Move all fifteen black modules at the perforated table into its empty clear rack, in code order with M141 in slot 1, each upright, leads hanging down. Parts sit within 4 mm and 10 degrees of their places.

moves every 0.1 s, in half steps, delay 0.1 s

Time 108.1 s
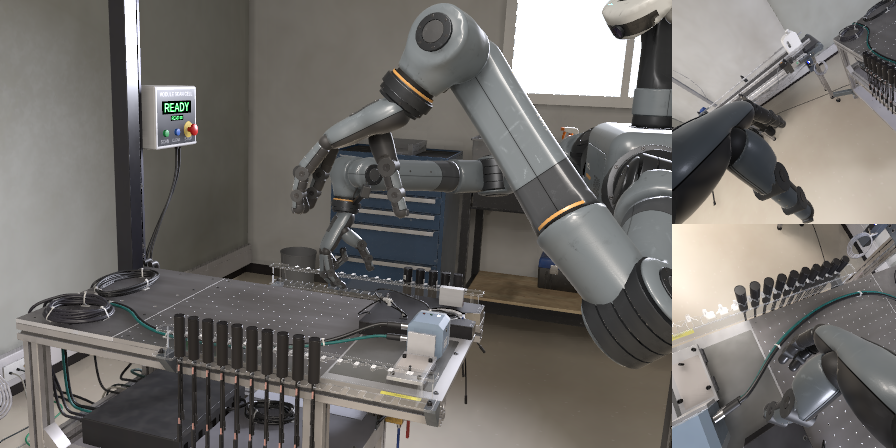C512 R508606602545589501418541460056t517510623i527582625m506583624r487540566e592556644 L506539459500600500598500478096t517513622i529394623m506393625r482393621e579557416

R461522397483436529500e466528462
R463524401483436532500e469528461
R464528402483438535500
R466530409483442535500
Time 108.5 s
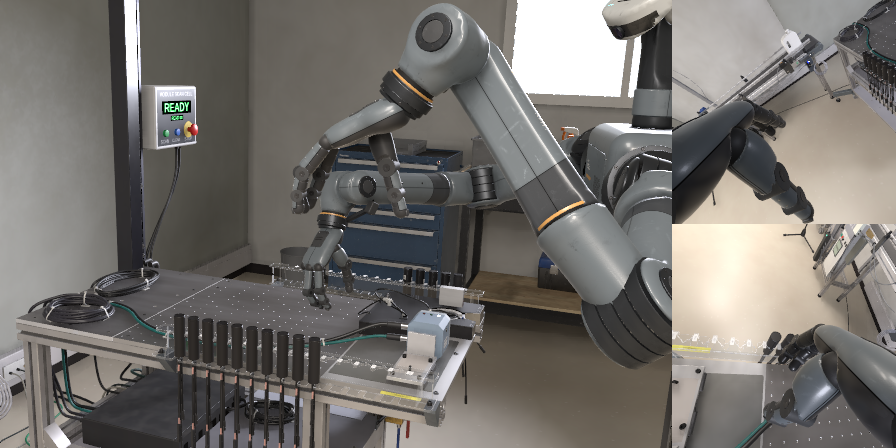C512 R500611583524597506436520426056t517510623i527582625m506583624r487540566e585562636 L506539459500600500598500478096t517513622i529394623m506393625r482393621e579557416

R471530420484448533500
R474524435485458529500
R482518454489470521500
R489512471493480515500
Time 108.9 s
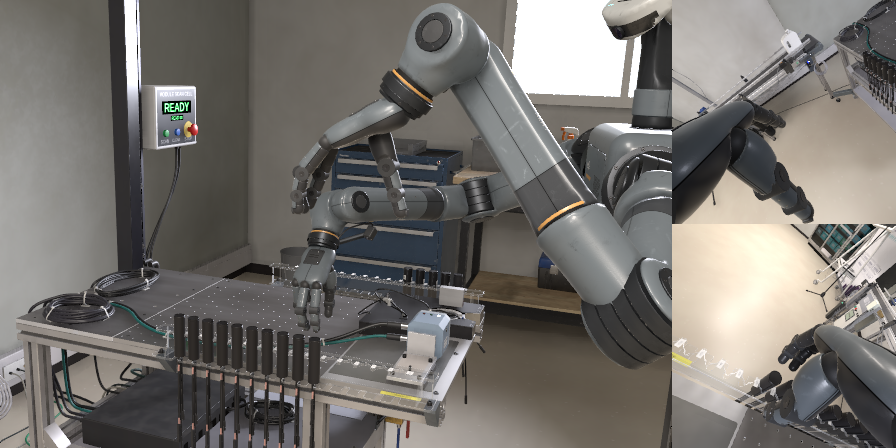C512 R494616568502600500461501408056t517510623i527582625m506583624r487540566e581567628 L506539459500600500598500478096t517513622i529394623m506393625r482393621e579557416

R495506486
R500502497499498502500
hold
hold
R500510500t500506500i499495500m500495500
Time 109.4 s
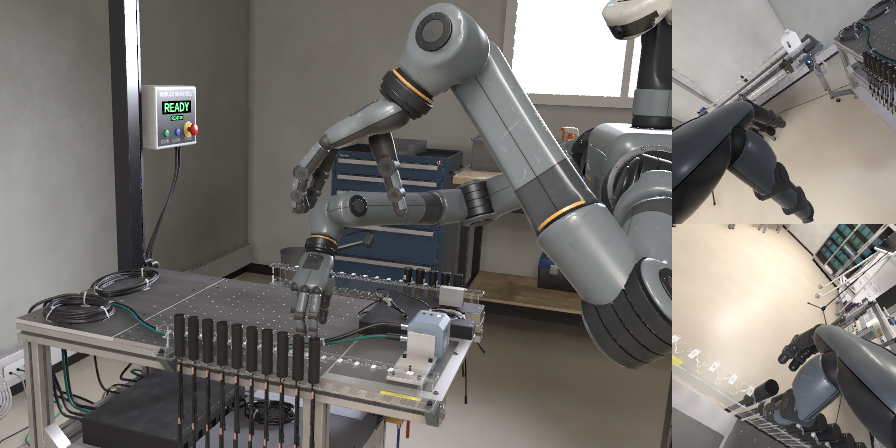C512 R493617566498600499465499406056t517510623i527582625m506583624r487540566e581568627 L506539459500600500598500478096t517513622i529394623m506393625r482393621e579557416

R500522500t500512500i499489500m500489500
R501536498t500512500i499488500m500488500
R500542500t500511500i499487500m500488500
R500536500499500502500t500509500i499488500m500488500
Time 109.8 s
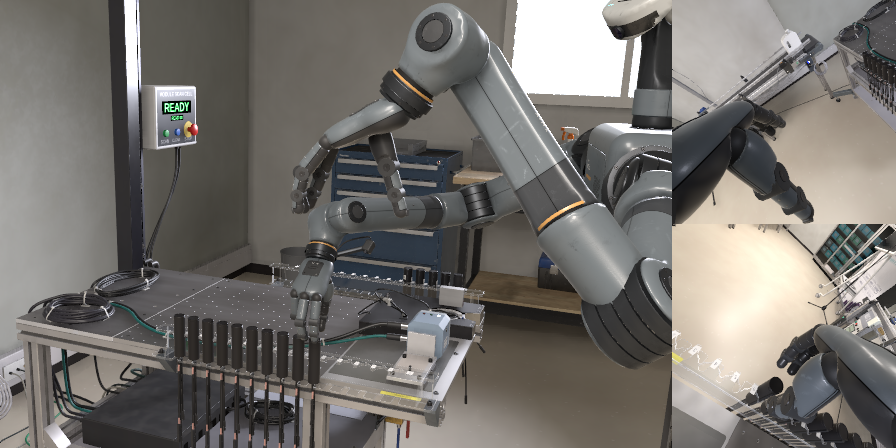C512 R493624566499600499465499406030t517523624i526569625m506570624r487540566e581570625 L506539459500600500598500478096t517513622i529394623m506393625r482393621e579557416

R500526500t500509500i499493500m500495500
R500514500t500503500i500496499m500495500
R500504500t501505498i500495498m500498499
R497498490t502519494i499489496m500491496r500500498
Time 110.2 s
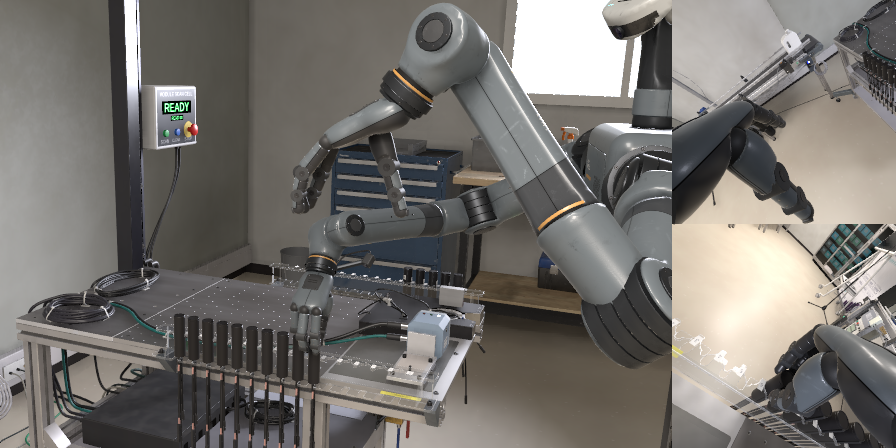C512 R493627566498600498465498406020t516526624i525563625m506563625r487540566e581572624 L507538459500600500598500478096t517513622i529394623m506393625r482393621e579557416

R492492481t504531488i499484494m500487494r500500497
R489490474t504533486i499482493m500486493r500500497
R491490473t505533486i498480493m500485493r500500497
R491492473r500500497
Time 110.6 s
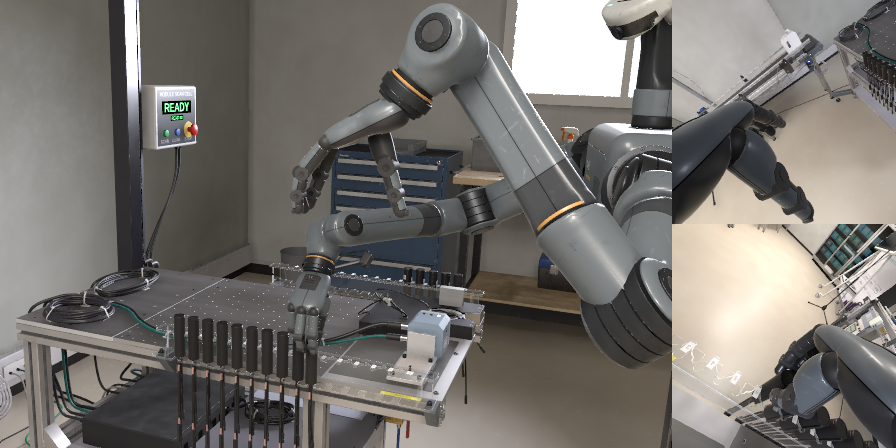C512 R491626562498600499465498406017t516529623i525563625m506563624r487540563e579571621 L506539459500600500598500478096t517513622i529394623m506393625r482393621e579557416

R491494473t504531487i498481493r500500497
R491498473t504528489i499482493m500486494r500500497
R491498476t504526491i499483494m500488495
R494498485t504523492i499485495r500501498
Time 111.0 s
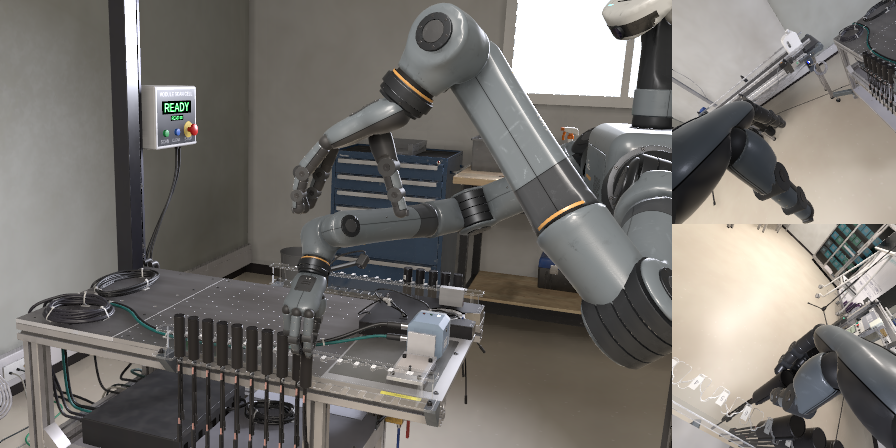C512 R489626556498600498465498406017t516529623i525562625m506563624r487540559e576571617 L506539459500600500598500478096t517513622i529394623m506393625r482393621e579557416

Rt504522493i499486495m500489496r500501498
Rt503520493m500490496
Rt503520494i499487496m500491497r500501499
Rt502519494
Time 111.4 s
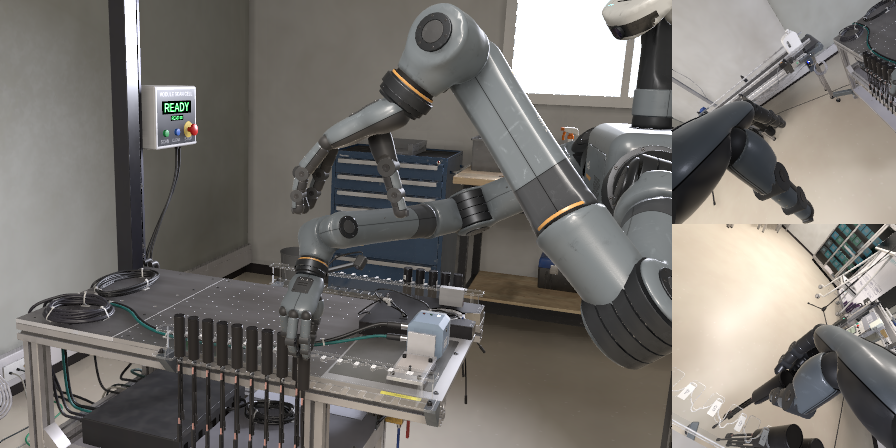C512 R489625555498600499465498406017t517528623i525562625m506562624r487541557e576570616 L506539459500600500598500478096t517513622i529394623m506393625r482393621e579557416

Rt503521494m500491496r500501499
Rr500501499
hold
hold
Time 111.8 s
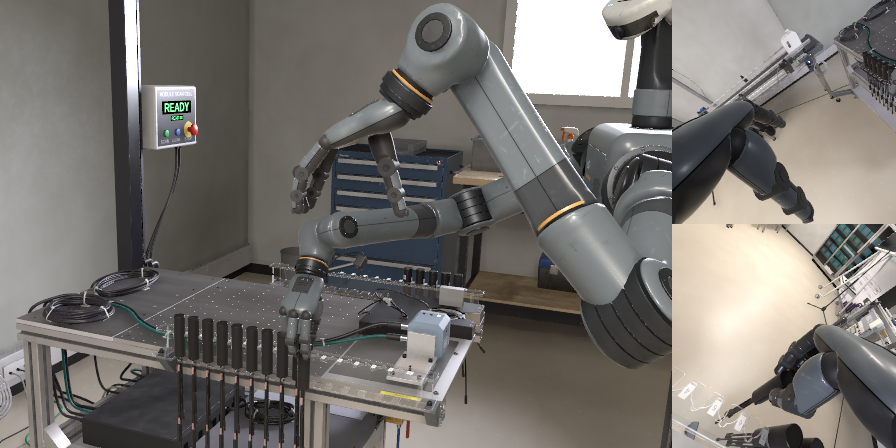C512 R488625555498600499465498406018t517528623i525562625m506562624r486543556e576570616 L506539459500600500598500478096t517513622i529394623m506393625r482393621e579557416

Rt502520494
hold
hold
hold
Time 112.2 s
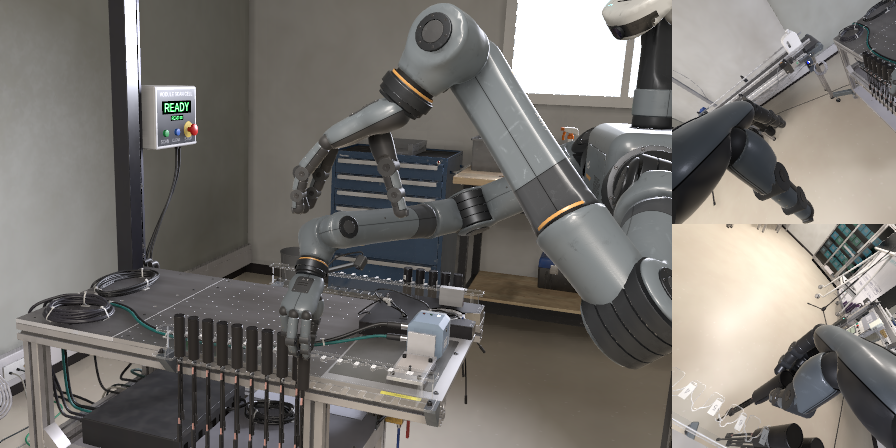C512 R488625555498600499465498406018t516528623i525562625m506562624r486543556e576570616 L506539459500600500598500478096t517513622i529394623m506393625r482393621e579557416

hold
hold
hold
hold
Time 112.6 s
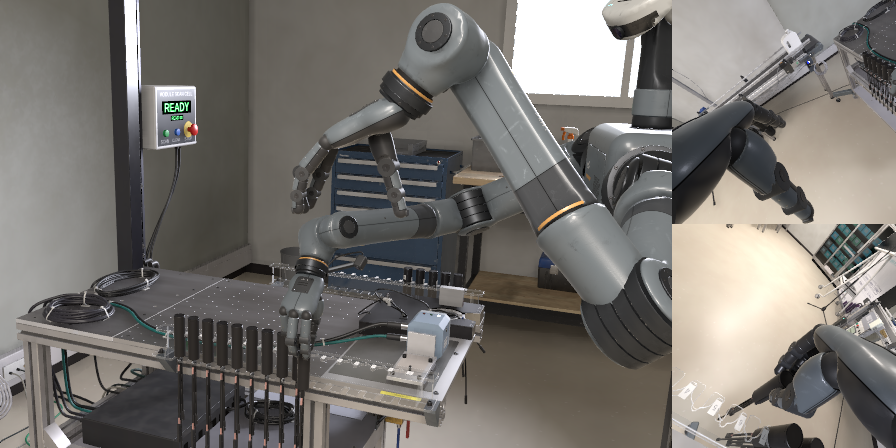C512 R489625555498600499465498406018t516528623i525562625m506562624r486543556e576570616 L506539459500600500598500478096t517513622i529394623m506393625r482393621e579557416

hold
R500484497500502500500e498490506
R498466493497504500500e497486510
R497442490494506501500
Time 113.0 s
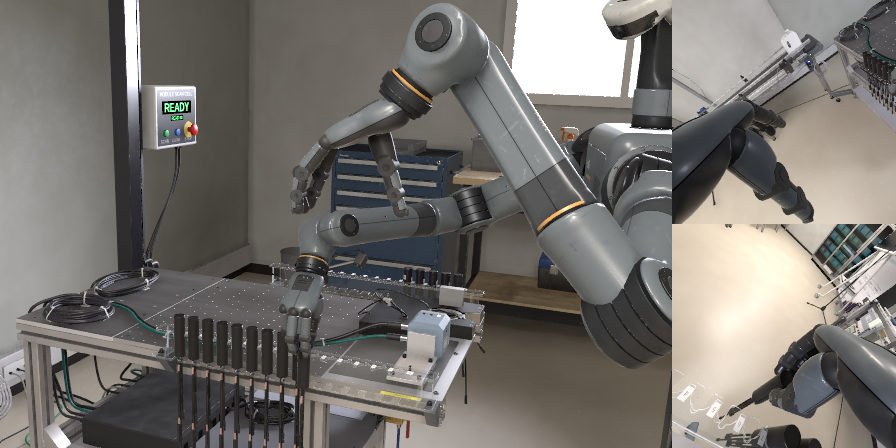C512 R488622554498600498464497407018t516528623i525562625m506562624r486543556e575569617 L506539459500600500598500478096t517513622i529394623m506393625r482393621e579557416

R497424490496512499500
R498404493497520500500i499488496m500492497
R501394498498526499500
R502390501498528499500
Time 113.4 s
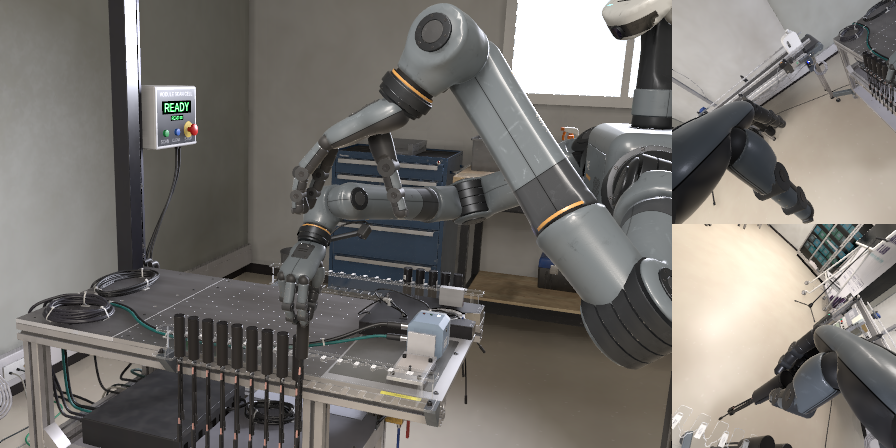C512 R488599553498600495449495414018t516528623i525562625m506562624r486543556e575564622 L506539459500600500598500478096t517513622i529394623m506393625r482393621e579557416

R502388501500530500500
R502388501500530500500
R502392501500530500500
R502390501500530500500e487452507
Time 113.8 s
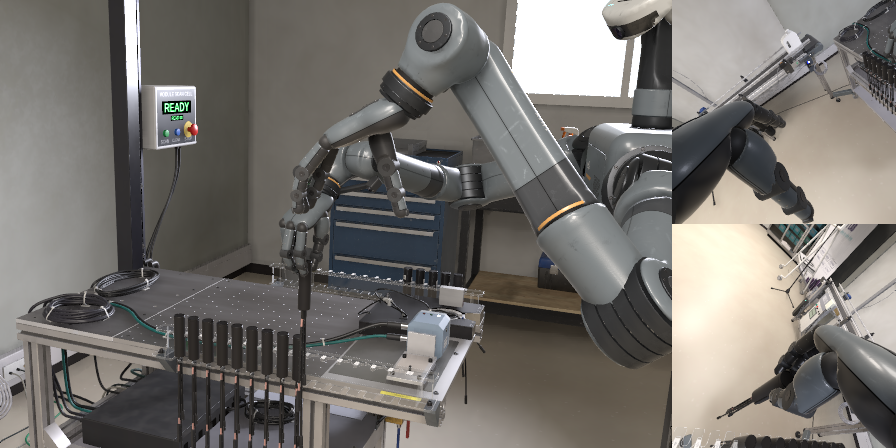C512 R488578553496600495433494426018t516528623i525562625m506562624r486543556e574556626 L506539459500600500598500478096t517513622i529394623m506393625r482393621e579557416

R503390502500530500500e485448503
R504390508500532500500e488448503
R506392515500532500500e489450501
R509400527500534500500e495454506
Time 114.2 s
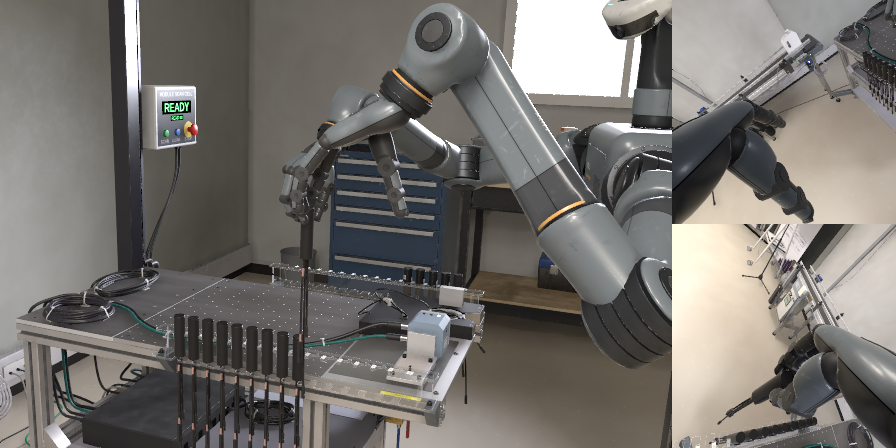C512 R490552555495600496416494446018t516528623i525562625m506562624r486543556e572545627 L506539459500600500598500478096t517513622i529394623m506393625r482393621e579557416

R515410539500536500500e503456515
R522428557498538499500
R527442571498538499500
R530460583501538498500
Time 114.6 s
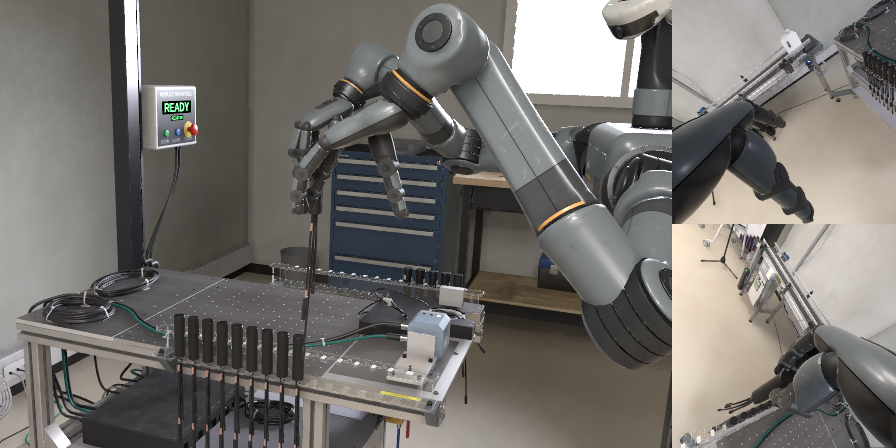C512 R495537568495600496404494472018t516528623i525562625m506562624r486543556e575538632 L506539459500600500598500478096t517513622i529394623m506393625r482393621e579557416

R531474594501538498500
R532488600500536500500t503519494
R534498604501534498500
R534502604500534497500
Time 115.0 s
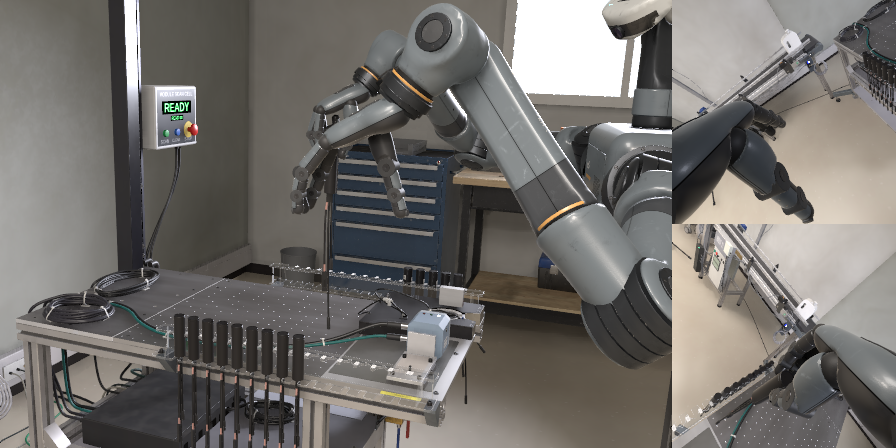C512 R501535587494600497400494496018t517528623i525562625m506562624r486543556e585538643 L506539459500600500598500478096t517513622i529394623m506393625r482393621e579557416

R531502607500534497500
R527502606501534498500t503520494
R524502607501534498500e560494536
R523502605501534498500e557490531
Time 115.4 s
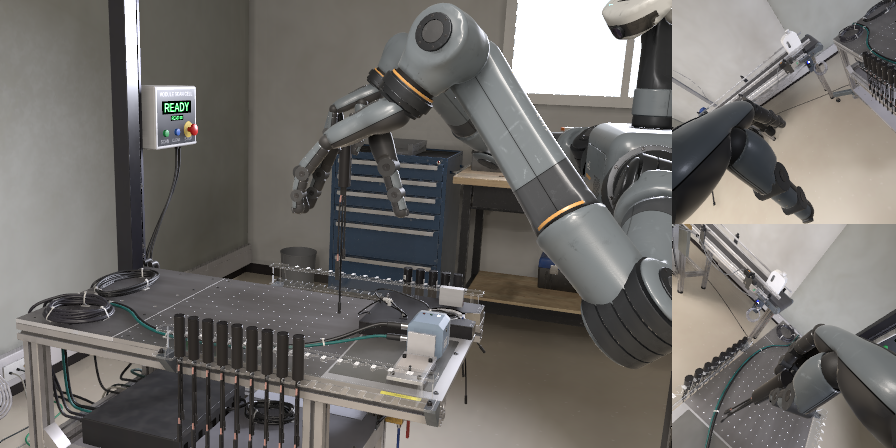C512 R507535611494600498403495522018t517528623i525562625m506562624r486543556e598538651 L506538459500600500598500478096t517513622i529394623m506393625r482393621e579557416

R524502607501536498500e553492526
R526500608500536500500e553492523
R528500605500534500500
R532500603501534498500
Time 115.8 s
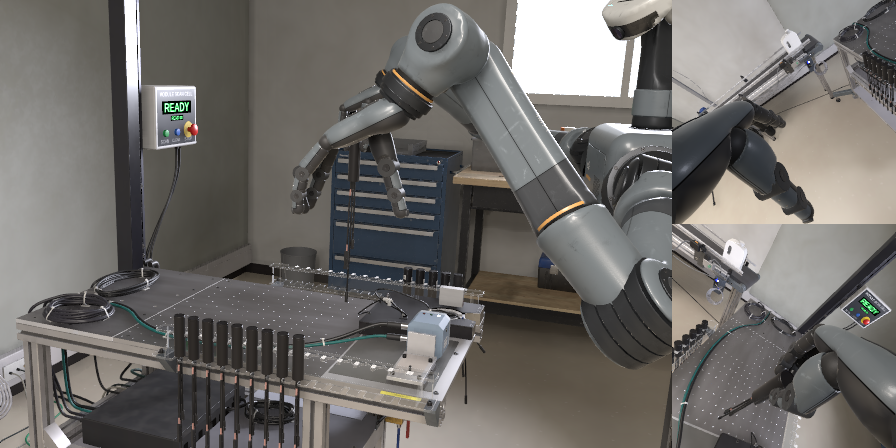C512 R513536634494600498412495547018t517528623i525562625m506562624r486543556e609536657 L506539459500600500598500478096t517513622i529394623m506393625r482393621e579557416

R534498604501536498500
R537498604500536500500
R538500602500536500500
R539500600501534498500
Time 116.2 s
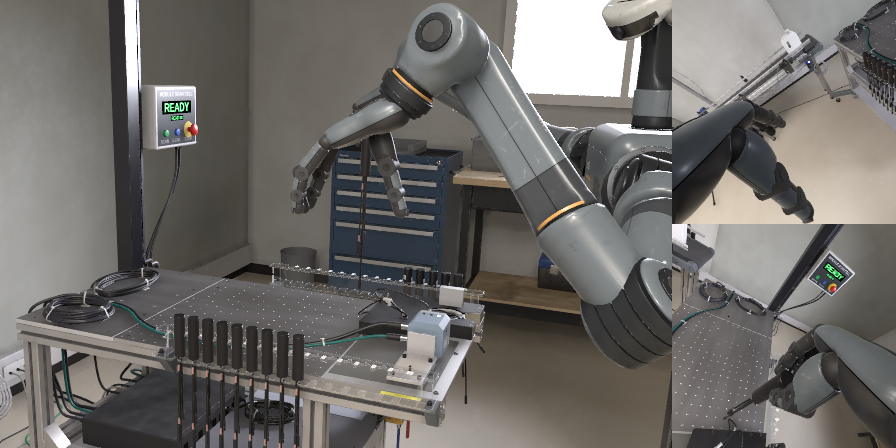C512 R522536660494600500430496571018t517528623i525562625m506562624r486543556e620533659 L506538459500600500598500478096t517513622i529394623m506393625r482393621e579557416

R543498601500534497500
R546498598498536499500e540476503
R549498598500536500500
R550498596501534498500
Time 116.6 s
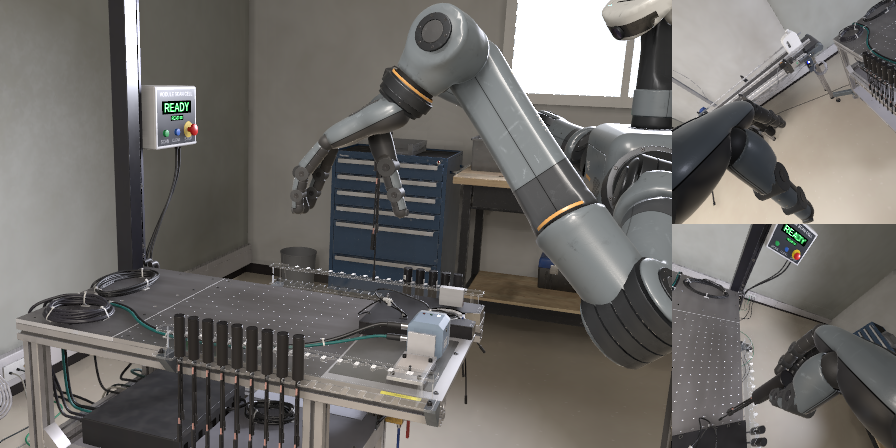C512 R530536679495600500448497585018t517528623i525562625m506562624r486543556e629529660 L506539459500600500598500478096t517513622i529394623m506393625r482393621e579557416

R550498596501534498500
R550504596501536498500
R550512593501536498500
R546528588501538498500
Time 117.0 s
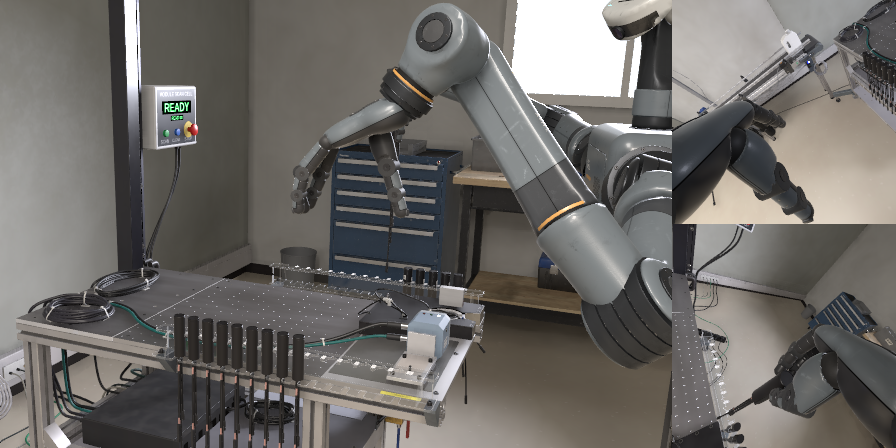C512 R541537700496600501472498596018t517528623i525562625m506562624r486543556e633527660 L506539459500600500598500478096t517513622i529394623m506393625r482393621e579557416

R540548579501538498500
R531574561501534498500
R522592544502532501500
R513602525502528501500e506524502
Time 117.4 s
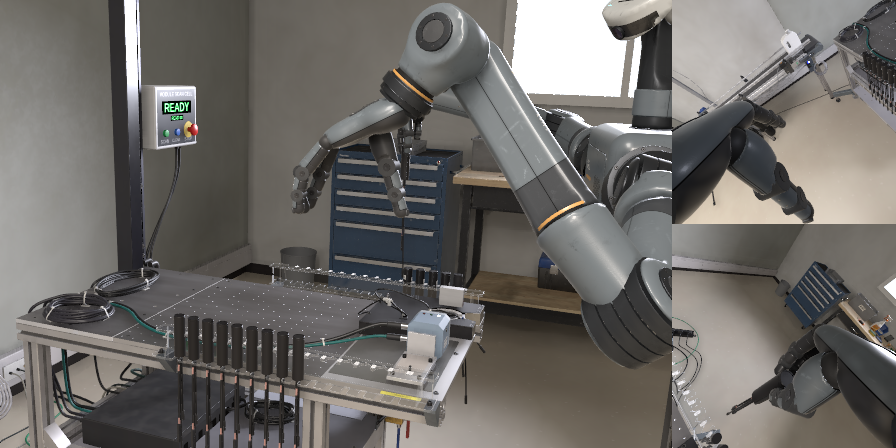C512 R548552714496600501498499600018t517528623i525562625m506562624r486543556e635530660 L506538459500600500598500478096t517513622i529394623m506393625r482393621e579557416

R506606509501522498500
R501606498501518498500
R496610495500518500500
R496608495500518500500
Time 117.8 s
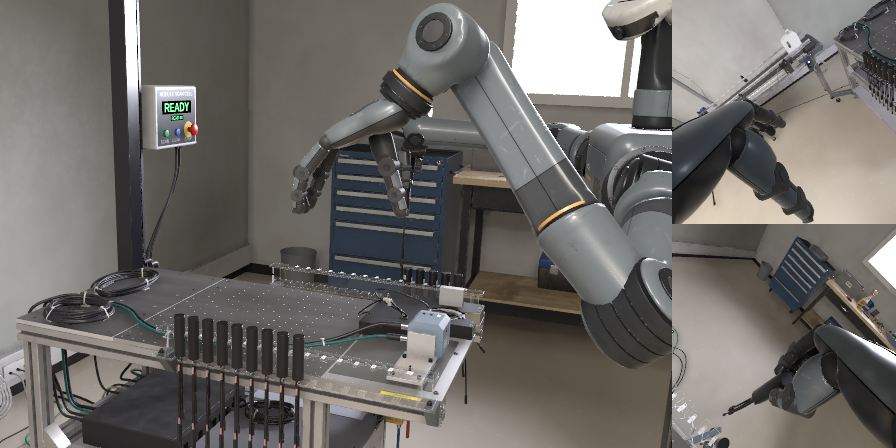C512 R549575715496600502514499599018t517528623i525562625m506562624r486543556e634538660 L506538459500600500598500478096t517513622i529394623m506393625r482393621e579557416

R498610496501518498500
R497608498501518498500
R496608495500516500500e479548491
R496608495500516500500e480548487
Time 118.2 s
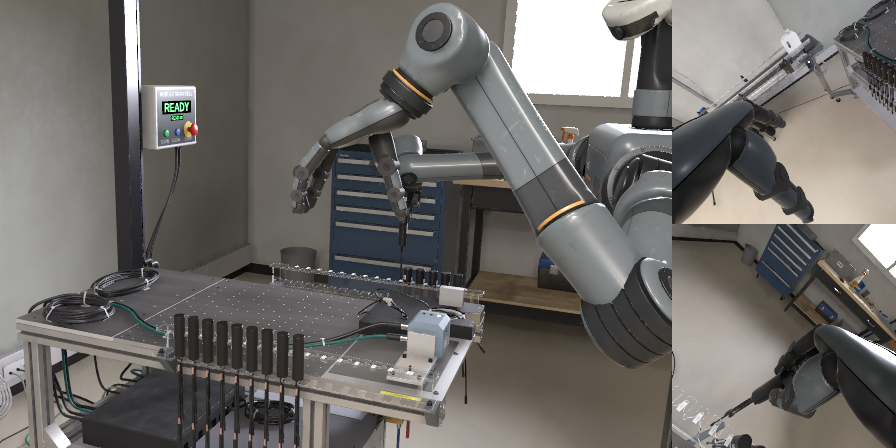C512 R548603714497600502528499596018t517528623i525562625m506562624r486543556e629550659 L506538459500600500598500478096t517513622i529394623m506393625r482393621e579557416

R498604493502514501500e477548487
R496598489502508501500
R496586489500504500500
R497564490500502500500
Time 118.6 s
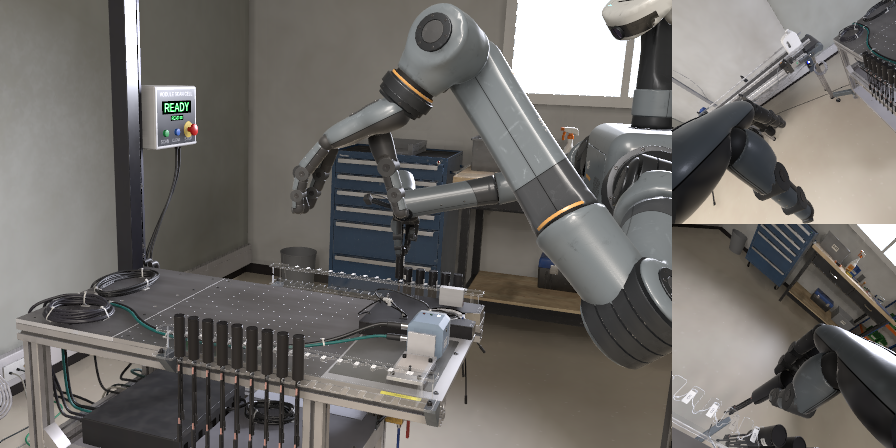C512 R547622713498600502534499594018t517528623i525562625m506562624r486543556e625560656 L506539459500600500598500478096t517513622i529394623m506393625r482393621e579557416

R499540492
R499518494
R501504498
hold
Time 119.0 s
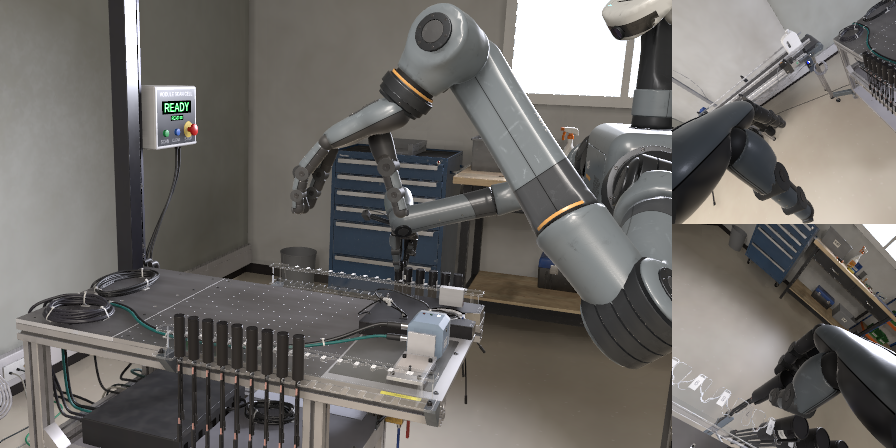C512 R546627712497600502534499594018t517528623i525562625m506562624r486543556e624563655 L506538459500600500598500478096t517513622i529394623m506393625r482393621e579557416

hold
hold
hold
hold
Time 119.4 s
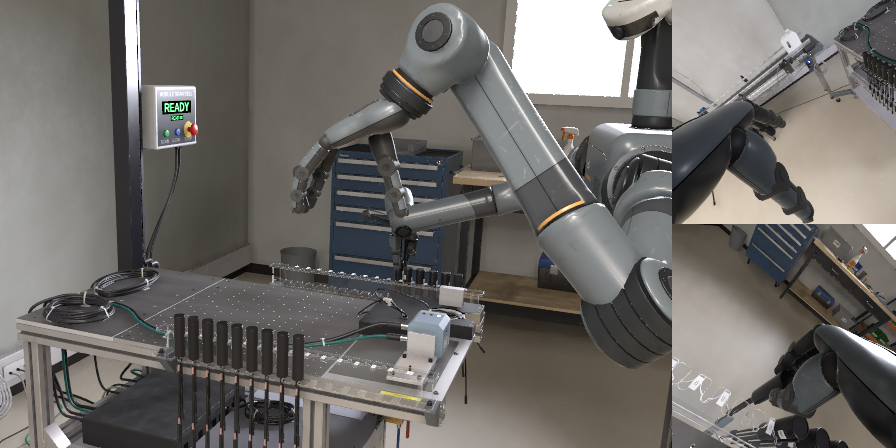C512 R547627712497600502534499594018t517528623i525562625m506562624r486543556e624563655 L506539459500600500598500478096t517513622i529394623m506393625r482393621e579557416

hold
hold
hold
hold
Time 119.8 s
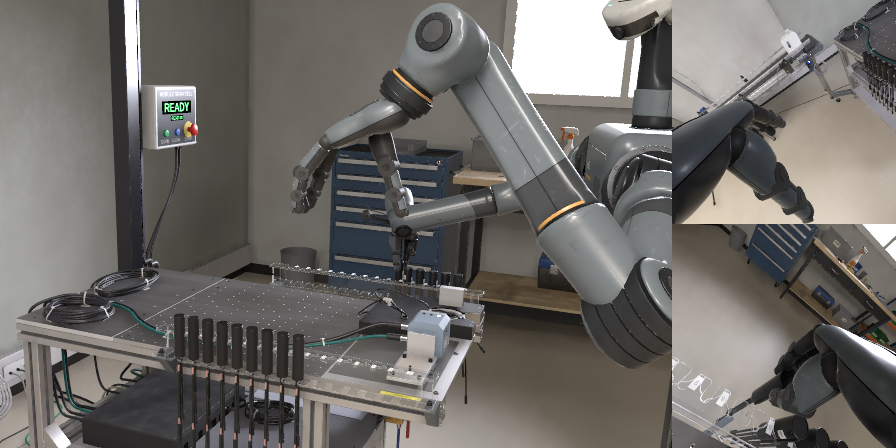C512 R547627712497600502534499594018t517528623i525562625m506562624r486543556e624563655 L506538459500600500598500478096t517513622i529394623m506393625r482393621e579557416

hold
hold
hold
R497498490
R493498482
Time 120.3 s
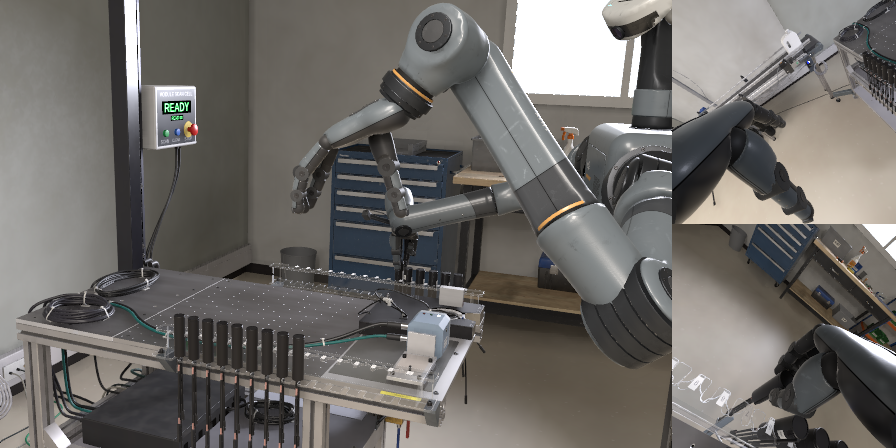C512 R547627711497600502534499594018t517528623i525562625m506562624r486543556e624563655 L506538459500600500598500478096t517513622i529394623m506393625r482393621e579557416

R491498476
R489498471
R489500471498500499500
R491500473
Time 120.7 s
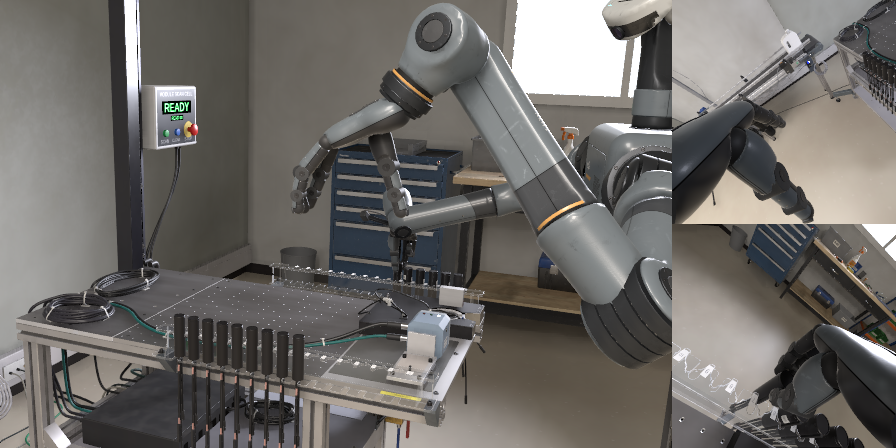C512 R544627705498600502534499594018t517528623i525562625m506562624r486543556e624564654 L506539459500600500598500478096t517513622i529394623m506393625r482393621e579557416

R495504484
R496506492
R500504497
hold
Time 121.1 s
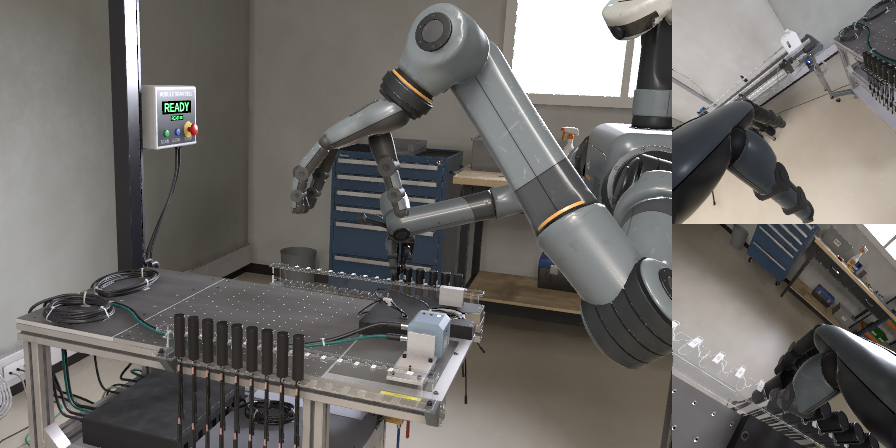C512 R543628703498600501534499594018t517528623i525562625m506562624r486543556e623565654 L506538459500600500598500478096t517513622i529394623m506393625r482393621e579557416

R500500500
hold
hold
hold
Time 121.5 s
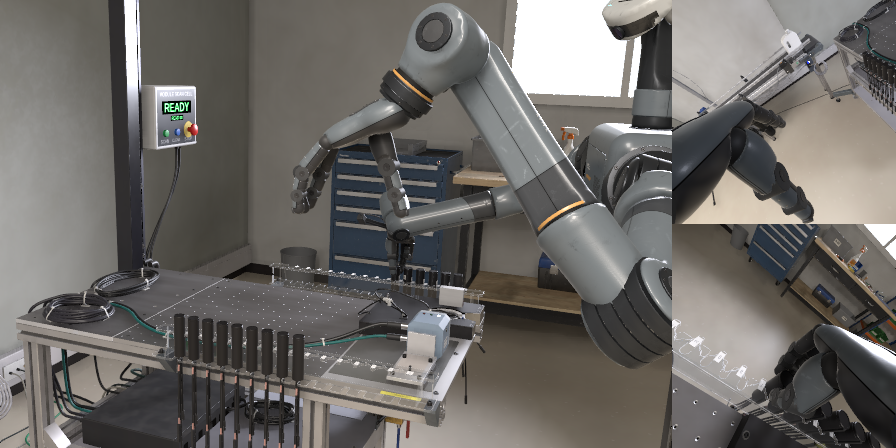C512 R543628703498600501534500594018t517528623i525562625m506562624r486543556e623565654 L506538459500600500598500478096t517513622i529394623m506393625r482393621e579557416

hold
hold
hold
hold
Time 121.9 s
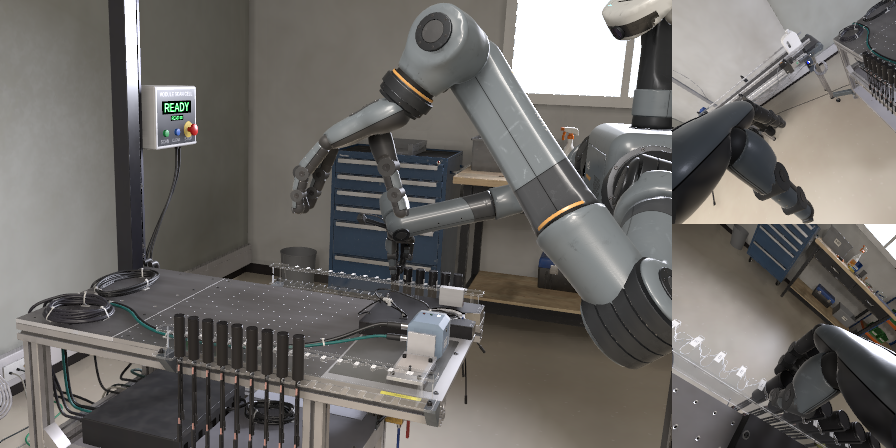C512 R543628703498600501534500594018t517528623i525562625m506562624r486543556e623565654 L506538459500600500598500478096t517513622i529394623m506393625r482393621e579557416

hold
hold
hold
hold
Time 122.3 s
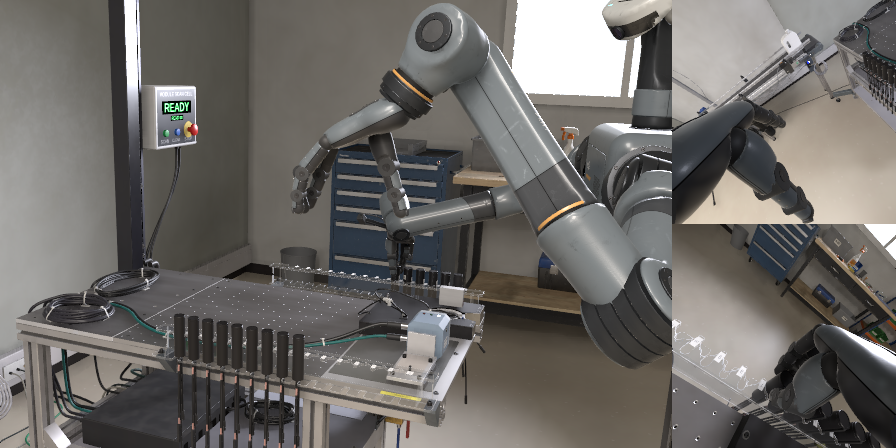C512 R543628703498600501534500594018t517528623i525562625m506562624r486543556e623565654 L506539459500600500598500478096t517513622i529394623m506393625r482393621e579557416

Rt501513497i499492498m500494498
Rt500503499i500498499m500499499
Rt500499500i500501500m500501500
R500498500t500499500i500501500m500502500
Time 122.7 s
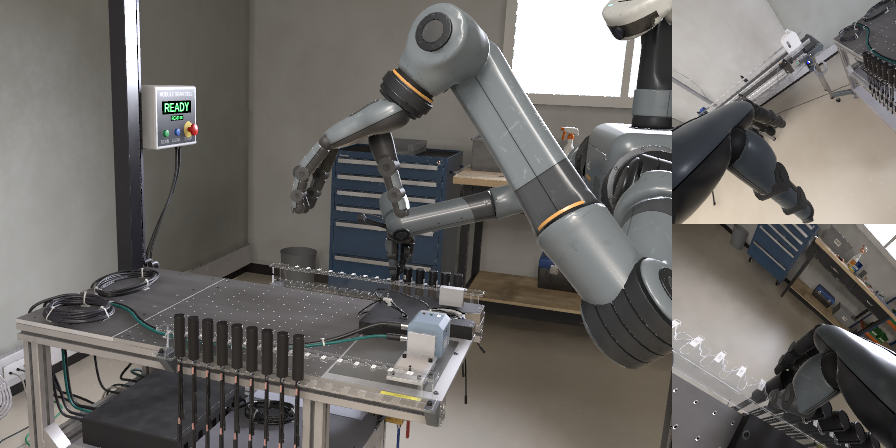C512 R543628703498600501534500594020t516526624i525563625m506563624r486543556e623565654 L506539459500600500598500478096t517513622i529394623m506393625r482393621e579557416

R500488500t500499500i500502500m500502500
R501476498t500498500i500502500m500502500
R501460498t500494500i501509500m500507500r500499503
R502450501t500489500i501513500m500512500r500498506e507474510
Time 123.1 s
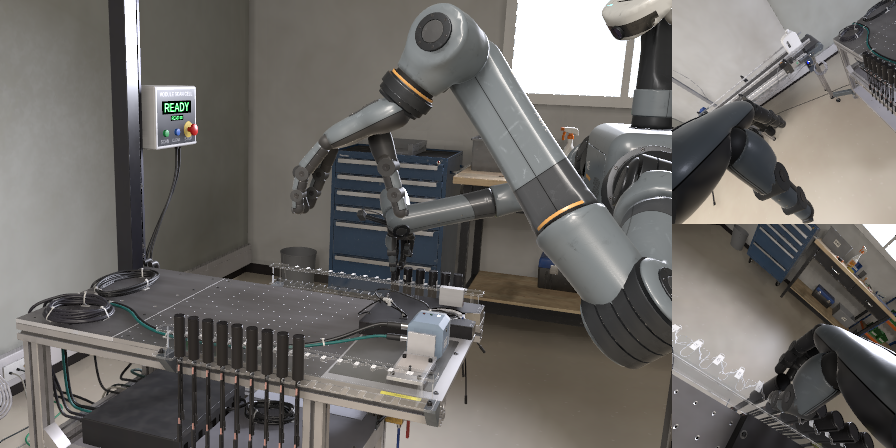C512 R543623703498600502534499594027t516523624i525567625m506567625r486542557e624563655 L506539459500600500598500478096t517513622i529394623m506393625r482393621e579557416

R500456500t500486500i501516499m500516500r500497507
R500470500t500490500r500499506
R500486500t500495500r500500504
Rr500500503
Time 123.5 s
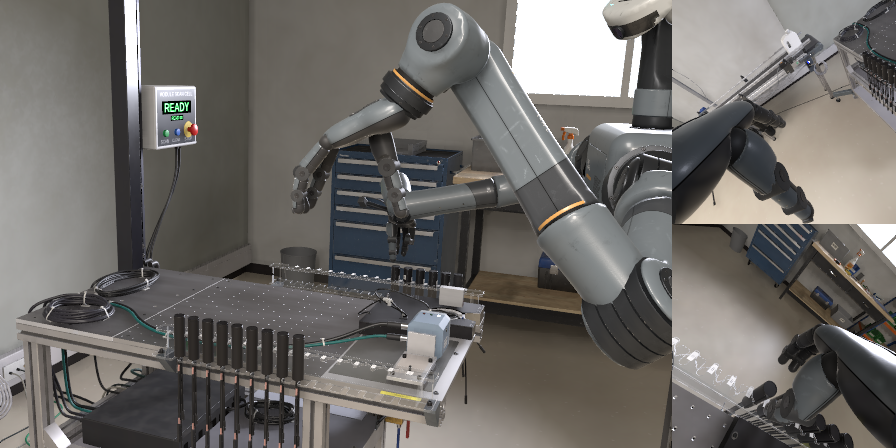C512 R543616703498600501534499594056t516510624i527583624m506583625r487540565e625559656 L506539459500600500598500478096t517513622i529394623m506393625r482393621e579557416

hold
Rr500500501
B501500500
B510500500
B525500500
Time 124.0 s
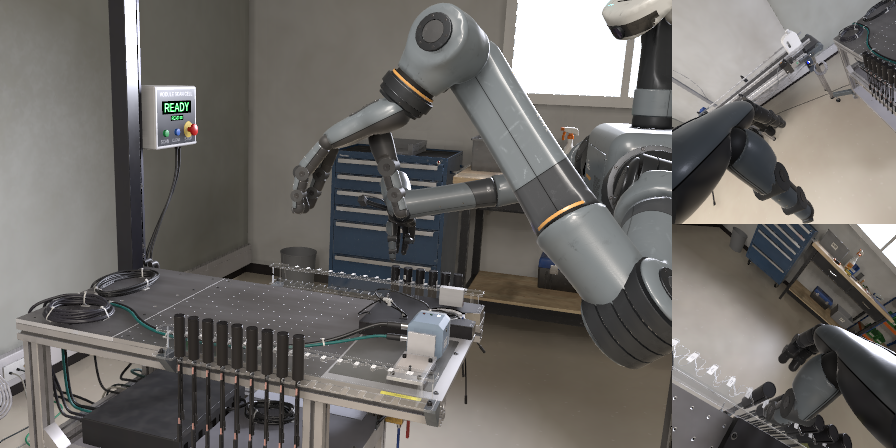C512 R543616703498600501534500594057t516510624i527583624m506583625r487540567e623560656 L506538459500600500598500478096t517513622i529394623m506393625r482393621e578557417

R493504502500500500500 B537500501
B542500501
B536500501
B522500501
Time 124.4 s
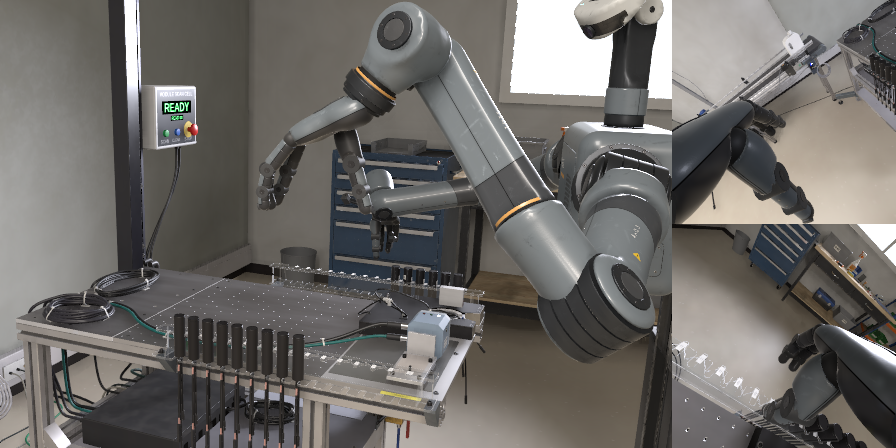C512 R527617707498600501534500594057t516510624i527583624m506583625r487540567e608560660 L490539463500600500598500478096t517513622i529394623m506393625r482393621e562557420

R512492497
hold
hold
hold
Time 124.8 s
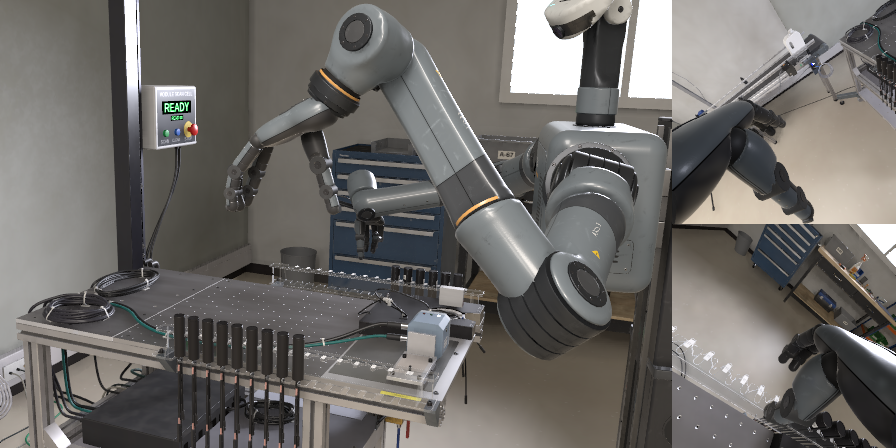C512 R525616707497600502534499594057t516510624i527583624m506583625r487540567e606559660 L489538462500600500598501478096t517513622i529394623m506393625r482393621e561557421

hold
hold
hold
hold
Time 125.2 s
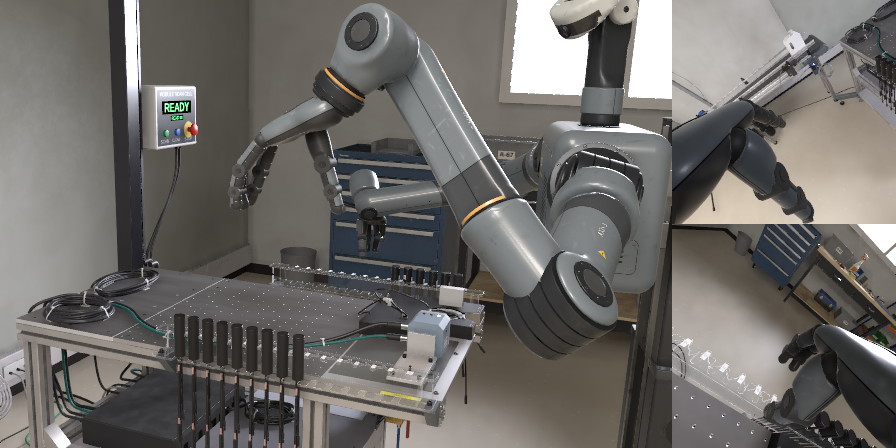C512 R523617707498600501534500594057t516510624i527583624m506583625r487540567e606560660 L487539463500600500598500478096t517513622i529394623m506393625r482393621e560557421

R500492487500492500500
R489490474497482498500
R481486455494470498500
R476480439492458497500 L497502500
